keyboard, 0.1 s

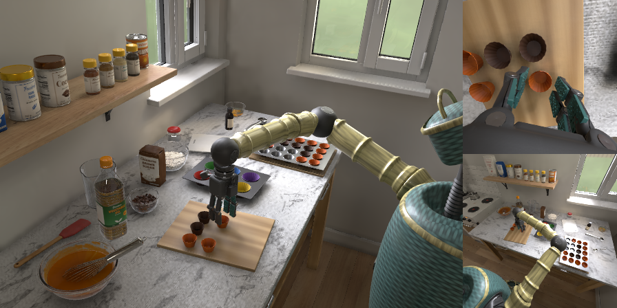R 3 850 1147, 0 100 0, 73 0 69, 52. Base. Camera 913, 2 48 88, 100 -4 0

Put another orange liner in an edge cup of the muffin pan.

> f3
